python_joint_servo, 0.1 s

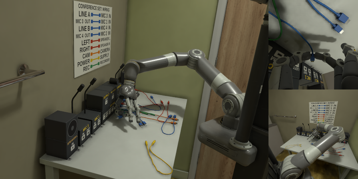R joints 17 64 80 95 -67 76 -141, 500 384 47, -20 32 -93, -98 -13 16, 8, tips 0 -19 158, 30 98 175, 0 13 160, -30 99 174. Torso joints 563. Camera -430 1059 574, 74 -60 -30, -61 -79 7
arm.servo_j([0.300, 1.112, 1.393, 1.659, -1.174, 1.334, -2.454])
arm.gripper.move(0.008)
arm.move_thumb(0.000, -0.019, 0.158)
arm.move_index(0.030, 0.098, 0.175)
arm.move_middle(0.000, 0.013, 0.160)
arm.move_ring(-0.030, 0.099, 0.174)
torso.move(0.563)

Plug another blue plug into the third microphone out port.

arm.servo_j([0.295, 1.092, 1.400, 1.700, -1.170, 1.291, -2.356])
arm.gripper.move(0.000)
arm.move_thumb(0.000, -0.012, 0.154)
arm.move_index(0.030, 0.096, 0.176)
arm.move_middle(0.000, 0.004, 0.155)
arm.move_ring(-0.030, 0.095, 0.176)
